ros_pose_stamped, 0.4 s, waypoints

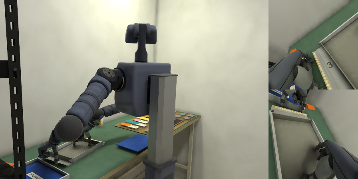R 393 164 17, 0 0 -100, 50 87 0, 51, tips 15 2 124, 15 93 125, 6 44 74, -10 41 66, -21 40 60. L 305 408 26, 1 0 -100, -95 -32 -1, 53, tips 15 0 125, 15 -93 125, 6 -44 74, -10 -40 66, -22 -39 59. Base. Camera -765 835 583, 71 -69 -15, -69 -72 3
right_pose: {position: {x: 0.3926, y: 0.1635, z: 0.0171}, orientation: {x: -0.256, y: -0.967, z: 0.000, w: 0.000}}
right_gripper: {position: 0.0515}
right_thumb: {thumb_x: 0.0150, thumb_y: 0.0020, thumb_z: 0.1240}
right_index: {index_x: 0.0152, index_y: 0.0934, index_z: 0.1248}
right_middle: {middle_x: 0.0062, middle_y: 0.0437, middle_z: 0.0744}
right_ring: {ring_x: -0.0096, ring_y: 0.0407, ring_z: 0.0661}
right_little: {little_x: -0.0214, little_y: 0.0396, little_z: 0.0598}
left_pose: {position: {x: 0.3052, y: 0.4084, z: 0.0264}, orientation: {x: -0.813, y: 0.582, z: -0.003, w: 0.005}}
left_gripper: {position: 0.0532}
left_thumb: {thumb_x: 0.0155, thumb_y: -0.0002, thumb_z: 0.1247}
left_index: {index_x: 0.0154, index_y: -0.0934, index_z: 0.1248}
left_middle: {middle_x: 0.0061, middle_y: -0.0435, middle_z: 0.0745}
left_ring: {ring_x: -0.0096, ring_y: -0.0401, ring_z: 0.0657}
left_little: {little_x: -0.0215, little_y: -0.0392, little_z: 0.0594}
base: {forward: 0.0000, left: 0.0000, turn_left: 0.000}

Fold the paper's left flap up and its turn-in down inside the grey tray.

right_pose: {position: {x: 0.3922, y: 0.1598, z: 0.0103}, orientation: {x: -0.257, y: -0.966, z: -0.002, w: -0.001}}
right_gripper: {position: 0.0575}
right_thumb: {thumb_x: 0.0151, thumb_y: -0.0045, thumb_z: 0.1236}
right_index: {index_x: 0.0151, index_y: 0.0932, index_z: 0.1248}
right_middle: {middle_x: 0.0062, middle_y: 0.0437, middle_z: 0.0746}
right_ring: {ring_x: -0.0096, ring_y: 0.0407, ring_z: 0.0662}
right_little: {little_x: -0.0213, little_y: 0.0395, little_z: 0.0592}
left_pose: {position: {x: 0.3081, y: 0.4042, z: 0.0156}, orientation: {x: -0.806, y: 0.592, z: 0.002, w: -0.004}}
left_gripper: {position: 0.0534}
left_thumb: {thumb_x: 0.0155, thumb_y: -0.0001, thumb_z: 0.1247}
left_index: {index_x: 0.0154, index_y: -0.0936, index_z: 0.1248}
left_middle: {middle_x: 0.0061, middle_y: -0.0435, middle_z: 0.0746}
left_ring: {ring_x: -0.0097, ring_y: -0.0401, ring_z: 0.0658}
left_little: {little_x: -0.0214, little_y: -0.0392, little_z: 0.0595}
